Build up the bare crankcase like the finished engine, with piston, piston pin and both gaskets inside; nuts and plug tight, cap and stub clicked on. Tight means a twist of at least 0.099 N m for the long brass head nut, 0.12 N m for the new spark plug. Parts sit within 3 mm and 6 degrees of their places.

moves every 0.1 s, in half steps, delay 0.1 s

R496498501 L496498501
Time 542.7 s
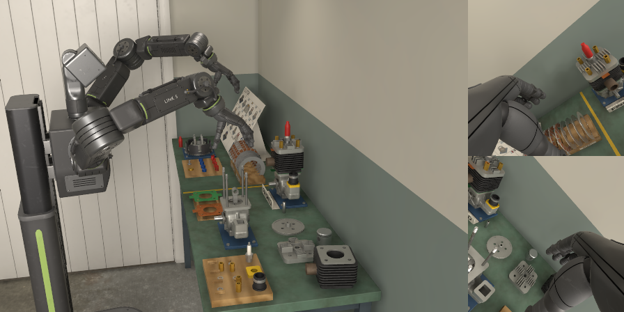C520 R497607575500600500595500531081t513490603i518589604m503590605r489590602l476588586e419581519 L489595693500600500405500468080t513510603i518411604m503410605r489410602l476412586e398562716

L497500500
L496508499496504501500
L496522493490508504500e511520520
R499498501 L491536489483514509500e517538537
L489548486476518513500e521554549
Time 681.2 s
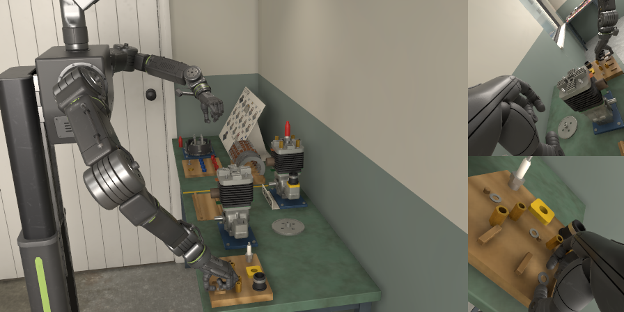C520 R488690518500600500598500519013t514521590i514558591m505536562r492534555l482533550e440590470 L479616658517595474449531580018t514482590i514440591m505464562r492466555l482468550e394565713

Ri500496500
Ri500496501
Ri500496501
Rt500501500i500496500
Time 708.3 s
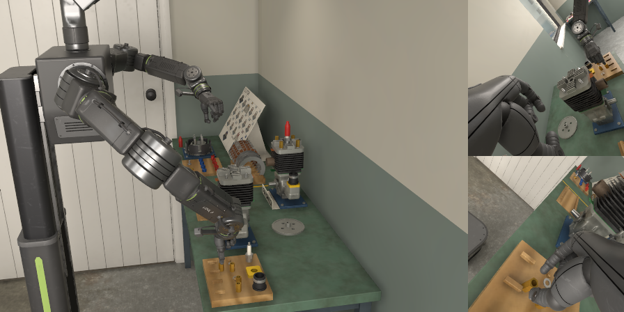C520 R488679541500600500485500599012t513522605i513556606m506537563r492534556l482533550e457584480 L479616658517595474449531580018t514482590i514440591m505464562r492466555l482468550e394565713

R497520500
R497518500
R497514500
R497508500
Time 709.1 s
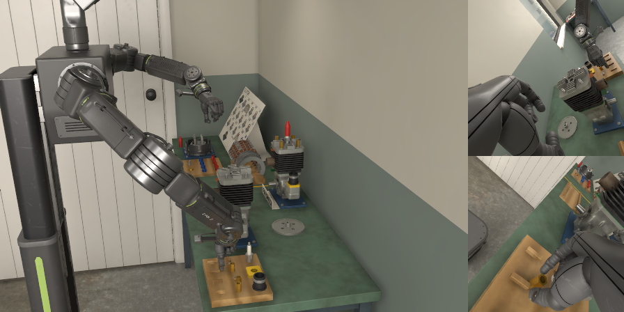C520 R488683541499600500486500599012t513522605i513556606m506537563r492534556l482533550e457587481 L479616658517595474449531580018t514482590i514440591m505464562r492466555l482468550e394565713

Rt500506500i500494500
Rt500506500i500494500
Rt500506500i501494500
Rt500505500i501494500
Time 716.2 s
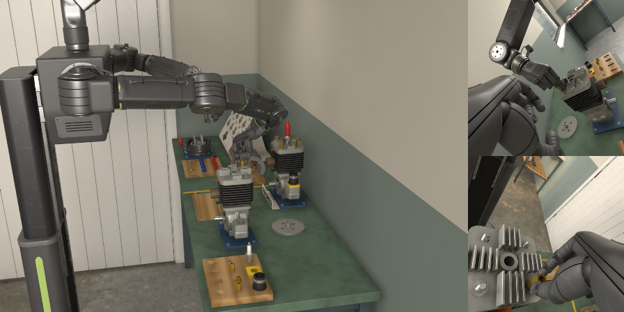C520 R504634614498600500411498545003t514528605i514549606m506538554r492536548l482535543e480567555 L479616658517595474449531580018t514482590i514440591m505464562r492466555l482468550e394565713

R496500499489592486500t500517494i502483493e522484395
R497498500486628483500t501520493i503481492m500500499
R499496501484638484500t502520493r499500499e510446417
R500496503482640490500
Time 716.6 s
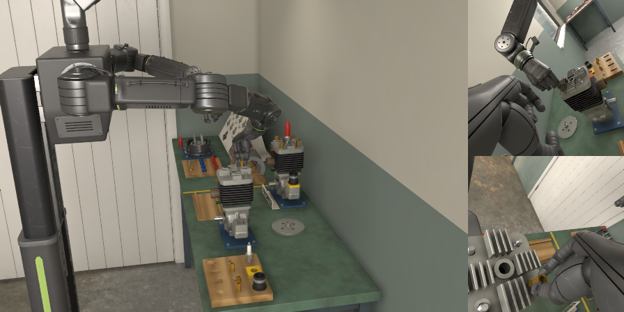C520 R504635614504600492444509583002t513529605i513549606m506538554r492536548l482535543e484561538 L479616658517595474449531580018t514482590i514440591m505464562r492466555l482468550e394565713

R501498504480640494500i504480492m500500499e493408510
R503498503483638500500e486406537
R504498499486638503500e485428547
R503498494492638503500e489460534
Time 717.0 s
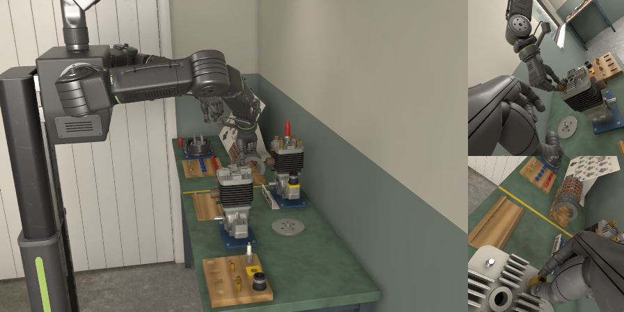C520 R505635614494598479523521595003t513528605i513548606m506538553r491536547l482535543e482546542 L479616658517595474449531580018t514482590i514440591m505464562r492466555l482468550e394565713

R501498493496640501500e500506514
R501498493500640500500e508544497
R500498492501640499500e511568494
R499498490500642500500
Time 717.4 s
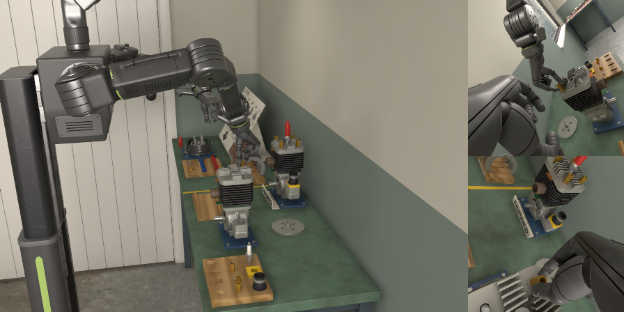C520 R505635614478597489585524547003t512528605i513548606m506538553r491536547l482535543e482549542 L479616658517595474449531580018t514482590i514440591m505464562r492466555l482468550e394565713

R499498490500642500500
R496498490499640501500e493518558
R494498492499632501500t502516495i502487495e486494568
R493498493499596501500t501506499i501495499e487490555
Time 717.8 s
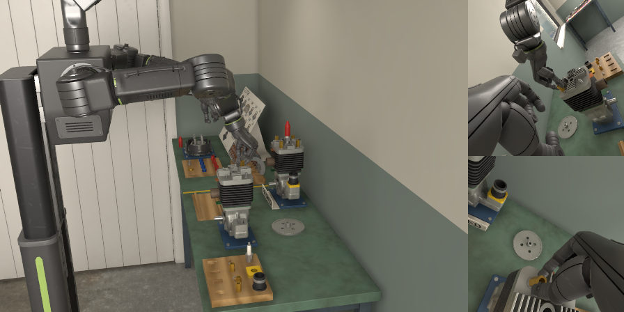C520 R505635613477597509592524469003t512527605i513548606m506538553r491536547l482535543e482553550 L479616658517595474449531580018t514482590i514440591m505464562r492466555l482468550e393565713

R494496497500554500500t500499500i500501500
R496488499500504500500i500501500
R499480499499466501500t501498499i500501499
R500482500501422507500t501498499i500501499
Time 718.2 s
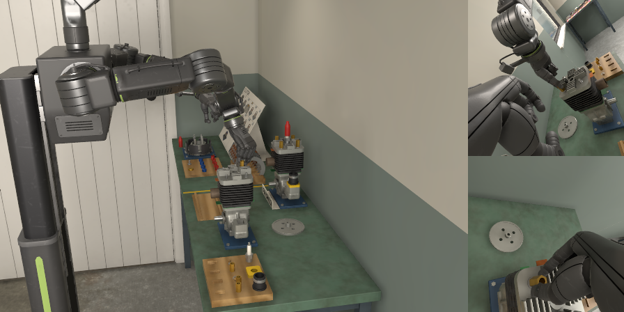C520 R505634613481597515579524444006t512526606i513551606m506538553r491536547l482535543e481551553 L479616658517595474449531580018t514482590i514440591m505464562r492466555l482468550e394565713

R501488501503390511500t500495499i499505499m500500501r500500501l500500501
R500496503504372510500i499507500m500501503r500499504l500499503
R500498503503366506500t500497500i499506500m500499506r500499503
R497500503501364501500i500502500m500497505r500499505l501498503
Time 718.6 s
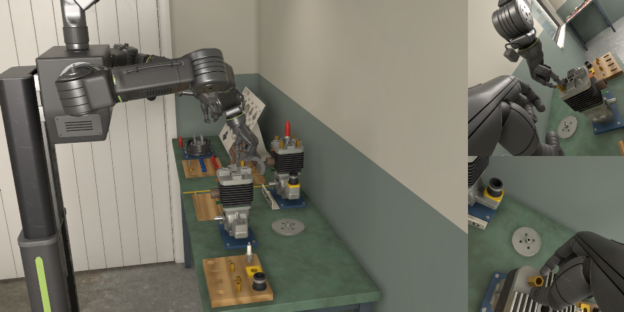C520 R505632614471596500596529502013t512522604i512556605m506538555r491535550l481534545e483552543 L479616658517595474449531580018t514482590i514440591m505464562r492466555l482468550e394565713

R496498504500362500500t500501500m499499505r500499504l501499503
R493498504501362499500m499500504r500499504
R493498504501362501500t500501500i500499500r500500502
R493500501501364501500m500500502r500500501l500500501
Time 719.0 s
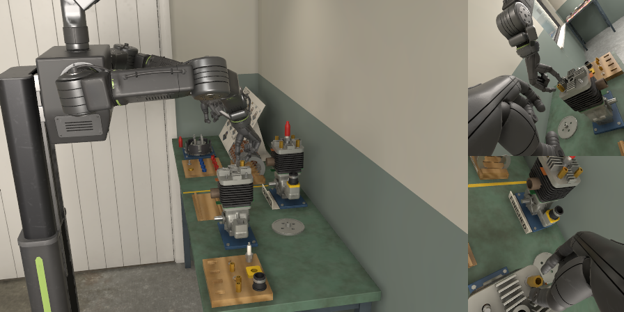C520 R505632614480596478564530571012t512522604i513557605m505536561r491534554l482533548e484556537 L479616658517595474449531580018t514482590i514440591m505464562r492466555l482468550e394565713

R493500499503362500500l500500502e501544501
R492500497508362500500r500500501
R492498494513362501500
R492506494511362503500e496550533
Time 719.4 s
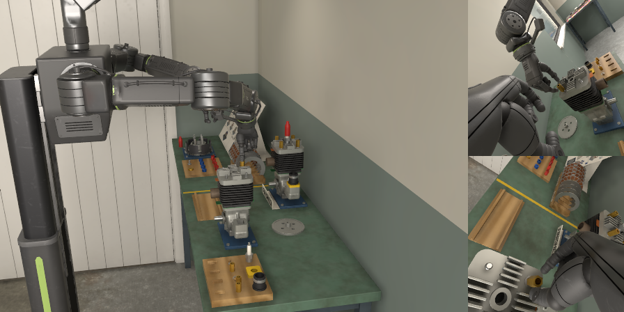C520 R504632614501596472491528596012t512522605i513557605m505536562r491534555l482533550e484565537 L479616658517595474449531580018t514482590i514440591m505464562r492466555l482468550e394565713

R493512493507366501500t500503500i500497500e493536552
R493514496503384500500t500505500i500495500e492524559
R494510497501410499500t500505500i500494500e493510555
R494506497500446500500t500505500i500494500e494502537
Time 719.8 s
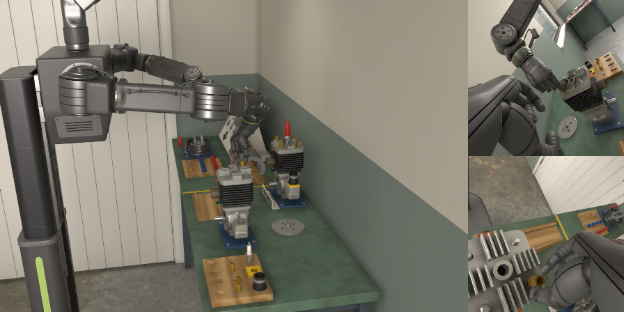C520 R504634614517597484427524564007t512525605i513554606m505536562r491534556l482533550e482570545 L479616658517595474449531580018t514482590i514440591m505464562r492466555l482468550e394565713

R497500497500474500500t500500499i501494500
Ri501494500
Rt501505499i501496499
Rt501513497i501490496m500500499r500500498l501500498
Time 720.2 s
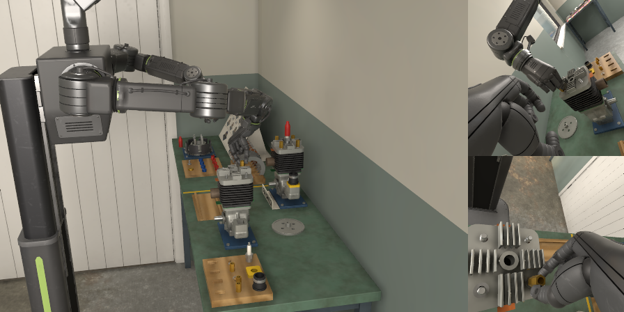C520 R504634614520597487417524551005t512525604i513549606m505536562r491534556l482533550e482569547 L479616658517595474449531580018t514482590i514440591m505464562r492466555l482468550e394565713

R499500496500508500500t502520494i503484493m500500497
R500500497500548500500t502520493i503483492r500500497
R501500499500594497500t502520493i503483492m500500497l501500498
R503500500500628497500m500500497r500500498e508472443
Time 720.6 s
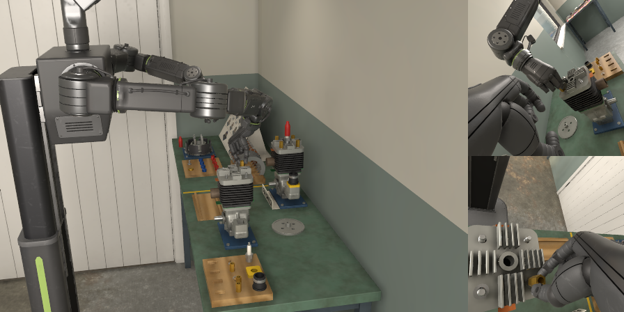C520 R504635614517597484425524562002t512527604i513548605m505536559r491534553l482533548e483569543 L479616658517595474449531580018t514482590i514440591m505464562r492466555l482468550e394565713

R504498499501640499500i503483493r500500498l500500498
R504498499503642500500t504520493m500500497r500500498l500500498
R506498497503642500500e501434482
R504500496501642501500t505519493m500500497r500500498l500501498e500442500
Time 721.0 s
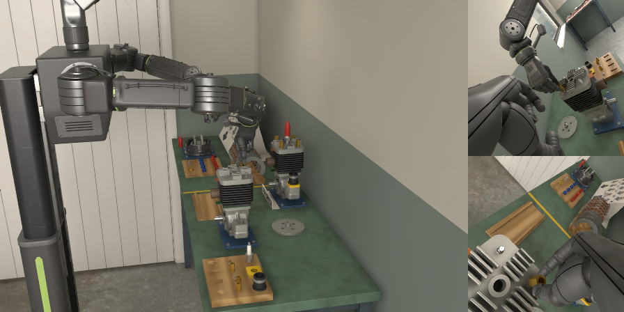C520 R505635614501597475495525597002t511528604i514548605m505537556r492534551l482533546e484560536 L479616658517595474449531580018t514482590i514440591m505464562r492466555l482468550e394565713

R503500494500642500500e499466504
R501500493500644500500
R501500493501644499500m500501498r500501498l500501498
R500498492501644499500
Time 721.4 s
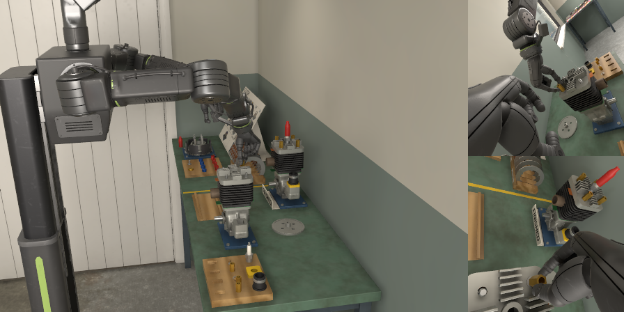C520 R505635614482597483569525568002t511528604i514549605m505537554r492534549l482534544e484555538 L479616658517595474449531580018t514482590i514440591m505464562r492466555l482468550e394565713

R499500493500644497500
R497500492499644499500e493500561
R496500493499644499500r500501499e490500569
R494500492497644500500e483484579
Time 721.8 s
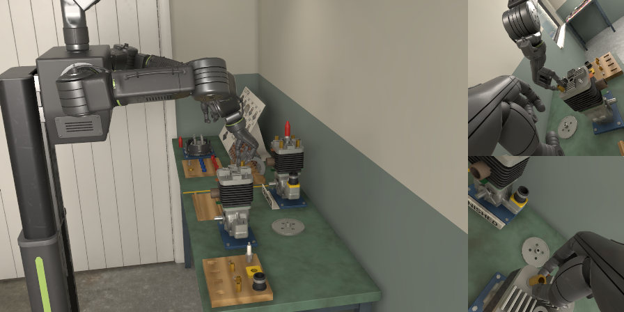C520 R505635613476597503597524492003t511528604i514549605m505538553r492534548l482535543e482554546 L479616658517595474449531580018t514482590i514440591m505464562r492466555l482468550e394565713

R493500493497636500500t504514496i502487495e483498571
R494498494499600501500t501505499i500495499e489508548
R496496499500554500500t500499500i500501500r500499501e494510525
R499488499500504500500t500499500i500501500e497490508
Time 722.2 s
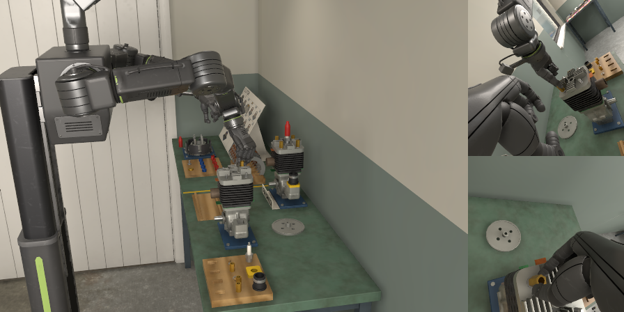C520 R505635613484597518567524430004t511527605i513550606m505538553r492535547l482535543e480554555 L479616658517595474449531580018t514482590i514440591m505464562r492466555l482468550e394565713

R499482499500464500500t500498500i500501500e497468497
R500482500503420506500t501498500i500501500e504472473
R501488501504386510500t501495500i500506500m500500501r500500501l500500501
R501494501504364510500t501497500i500506499m500500502r500500503
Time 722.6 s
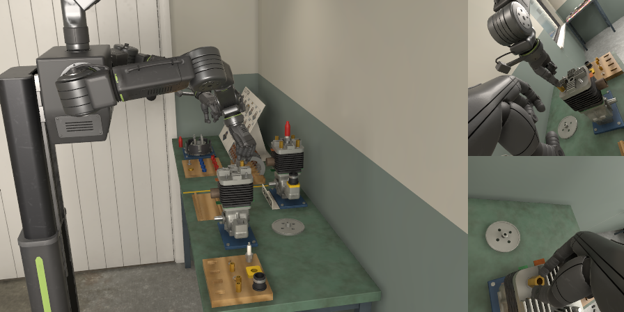C520 R505632613478597514582526449007t511525605i513552606m505538553r492534548l482535543e481550551 L479616658517595474449531580018t514482590i514440591m505464562r492466555l482468550e394565713

R500498503503356506500m500499506l501499504
R499500504501354501500i500501500m500499504r500500505l500499503
R497498506500354500500m500500505l501499505
R494498506500354500500m500500502r500500504
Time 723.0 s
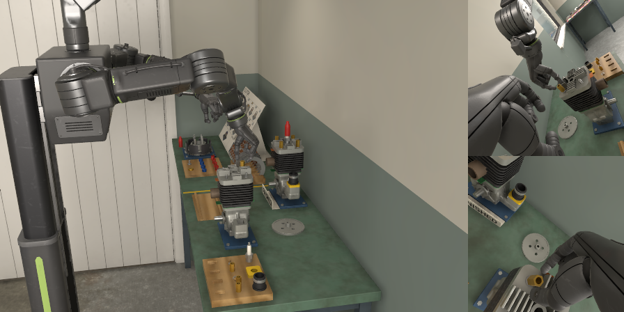C520 R505632614472596491591529528012t512522605i513557605m505537557r492534552l482534546e483552541 L479616658517595474449531580018t514482590i514440591m505464562r492466555l482468550e394565713

R493498504501354501500t501500500m500500502r500500502l501499502
R493500501501354501500m500500502l500500501
R493500499503354500500i499500500l500500501e503548492
R492500497508352500500m500500502l500500501
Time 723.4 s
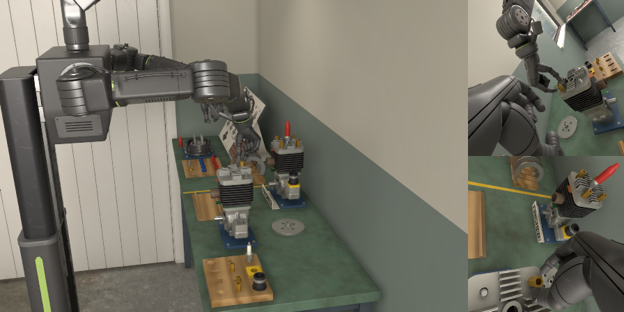C520 R505632614488595472537530588012t513522605i513556606m505537560r492534555l482533549e484559537 L479616658517595474449531580018t514482590i514440591m505464562r492466555l482468550e394565713

R492500497513352501500m500500502
R490506496511352503500
R492512494507358501500t500503500i500495500e493546552
R492514494504378501500t500506500i501493500e492524559
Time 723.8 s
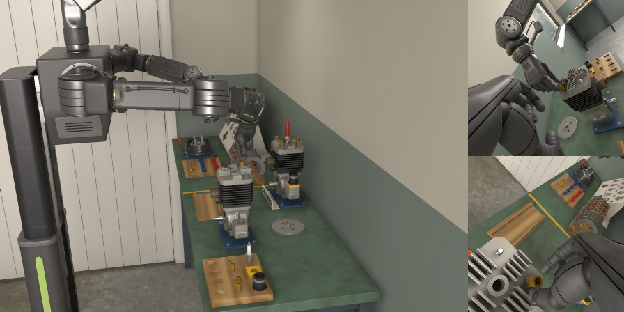C520 R504633614511597477455525586012t513522605i512557606m505536562r492534555l482533550e483569540 L479616658517595474449531580018t514482590i514440591m505464562r492466555l482468550e393565713

R494510497503406500500i501493500e492502554
R496506496500444500500t500505500i501493500e494496540
Rt500501500i501493500
Rt500503499i501495499
